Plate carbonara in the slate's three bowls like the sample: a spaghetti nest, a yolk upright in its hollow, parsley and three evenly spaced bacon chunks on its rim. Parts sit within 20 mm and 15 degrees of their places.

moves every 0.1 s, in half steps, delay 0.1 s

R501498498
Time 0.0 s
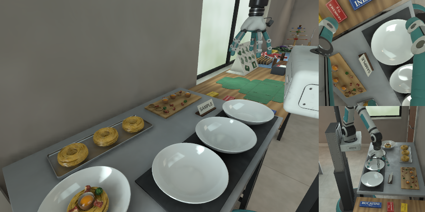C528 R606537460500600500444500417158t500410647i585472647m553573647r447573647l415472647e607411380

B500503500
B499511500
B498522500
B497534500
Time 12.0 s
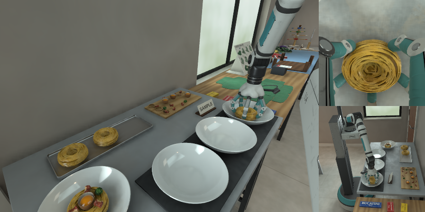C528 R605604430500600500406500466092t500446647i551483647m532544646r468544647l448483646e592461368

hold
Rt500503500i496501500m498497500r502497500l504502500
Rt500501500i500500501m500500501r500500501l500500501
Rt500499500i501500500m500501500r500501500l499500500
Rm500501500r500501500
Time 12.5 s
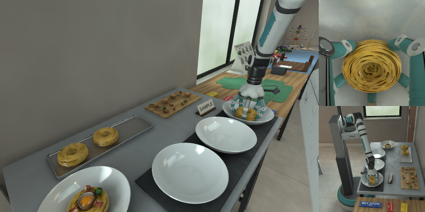C528 R605604430500600500406500466094t500446647i552483647m533545647r468545647l447483647e592461368

Rt500498499i501500499m500501499r499501499l499499499
Rt500498500m501501500l499499500
Rt500495500i505498500m503503500r497503500l496498500
Rt500495500i505498500m503504500l495499500
Rt500496500r498503500l496499500
hold
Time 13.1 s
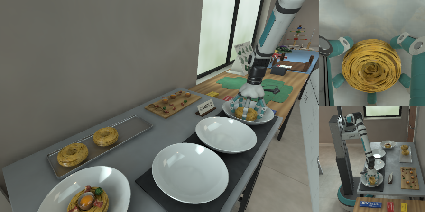C528 R605604430500600500406500466104t500440646i557481647m535549647r465548647l443481647e592461368

R499486497
R499464497
R489446495
R468442490500498500500
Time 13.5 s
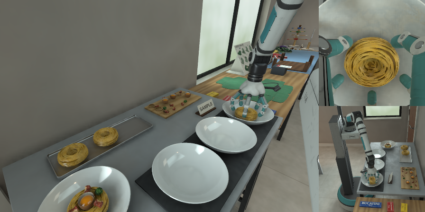C528 R604598430500600500406500466105t500439647i557481647m536549646r464549646l442481647e591456366

R438450485500494500500
R409466477500488500500
R392480474500482500500
R388490473500478500500
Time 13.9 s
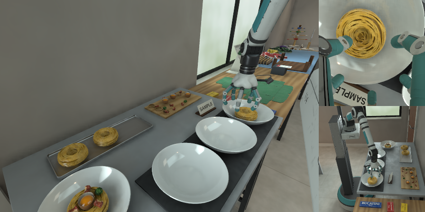C528 R590590427500600501408500460106t500439647i557481647m536549646r464549646l442481647e585449363

R388496473499476502500
R386498472499474502500
R386498472500474500500
R386498472500474500500
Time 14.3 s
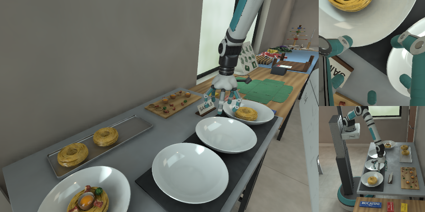C528 R563590421500600500419500442106t500439647i557481647m536549646r464549646l442481647e568445361

R388498473500474500500
R389498471499474502500
R389498471499474502500
R388498473501474503500
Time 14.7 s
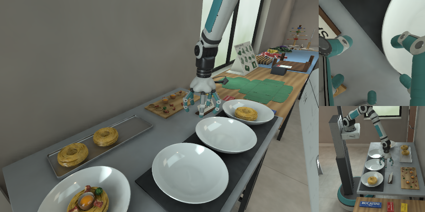C528 R539590416501600500431500427106t500439647i557481647m536549646r464549646l442481647e555444358

R386498472502474501500
R388498473500476500500
R389498471499476502500
R388498473499474502500
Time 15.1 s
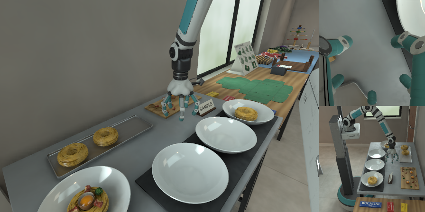C528 R515590410500600500446500416106t500439647i557481647m536549646r464549646l442481647e542446354

R388498473500474500500
R388498473500474500500
R388498473501474503500
R390498474501474503500
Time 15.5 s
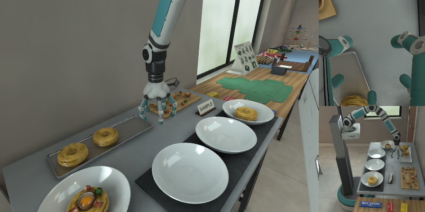C528 R490590405501600500463500407106t500439647i557481647m536549646r464549646l442481647e529450350

R390498474499474502500
R391498472500476500500
R388498473500476500500
R388500473501476503500
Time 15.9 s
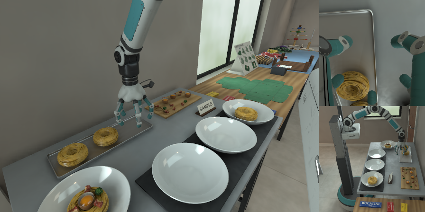C528 R466590399501600500481500402106t500439647i557481647m536549646r464549646l442481647e518457345

R392504474501480503500
R400508476499486502500
R421514481500490500500
R448520487
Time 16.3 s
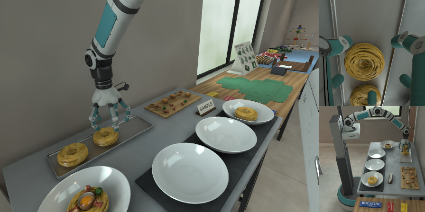C528 R445592394501600500493500400106t500439647i557481647m536549646r464549646l442481647e509469341

R473518494
hold
hold
R504498501
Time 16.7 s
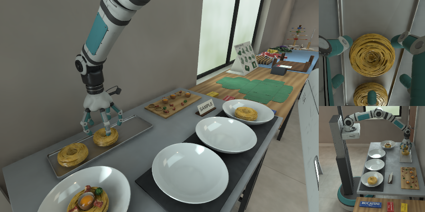C528 R441594393501600500493500400106t500439647i557481647m536549646r464549646l442481647e507473341

hold
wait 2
R504498501
hold
R504498501
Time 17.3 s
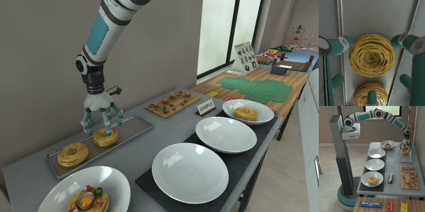C528 R441595393500600500493500400106t500439647i557481647m536549646r464549646l442481647e507473341

hold
hold
R503514499
R501530498
R501542498
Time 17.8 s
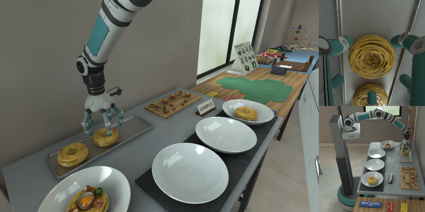C528 R442598393501600500493500400106t500439647i557481647m536549646r464549646l442481647e507476341

R500540500
R503534499
R503522499
R503510499
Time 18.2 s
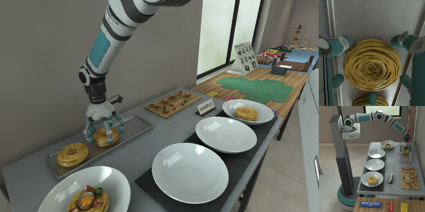C528 R441605393501600500493500400106t500439647i557481647m536549646r464549646l442481647e506482342

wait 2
Rt500502500i498501500m499498500r501498500l502500500
Rt500505500i495502500m497496500r503496500l505501500
Rt500505500
Rt500505500i495502500m497496500r503496500l505502500
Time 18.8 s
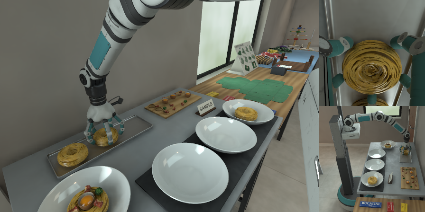C528 R441606393500600500493500400099t500443647i554483647m534546646r466547646l445482647e506483342

Rt500505500i495501500m497496500r499500500l505502500
Rt500505500i495501500m497496500r499501500l505502500
Rt500501500i499500500m499499500r501499500l501501500
Rt500503499i494502499m497495499r504494499l506502499
R503494499t500505499i492503499m495492499r506492499l509503499
R503474499
